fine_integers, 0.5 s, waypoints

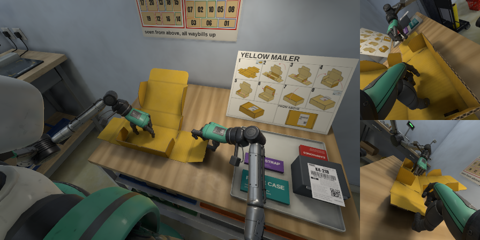R 480 -225 820, 8 42 -90, 16 89 43, 28, tips 16 17 106, 16 77 107, 6 44 74, -10 40 66, -22 39 60. L 468 44 796, 2 0 -100, -7 100 0, 45, tips 14 -6 124, 15 -88 124, 6 -44 74, -10 -40 66, -21 -39 59. Base. Camera 102 -326 1392, 61 30 -73, 35 -93 -9
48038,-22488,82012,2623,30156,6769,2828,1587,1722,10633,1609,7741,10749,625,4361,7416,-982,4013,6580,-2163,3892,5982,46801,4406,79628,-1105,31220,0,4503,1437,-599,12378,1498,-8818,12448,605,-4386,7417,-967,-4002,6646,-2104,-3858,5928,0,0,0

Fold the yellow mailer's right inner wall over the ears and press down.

48068,-18494,84029,2702,30788,4364,2522,1576,1921,10457,1612,7746,10744,645,4330,7405,-969,4025,6489,-2092,3822,5896,46784,4493,78150,-1080,31398,47,3001,1450,-1424,12329,1598,-9030,12419,624,-4311,7399,-973,-4011,6679,-2121,-3857,5860,5,40,9
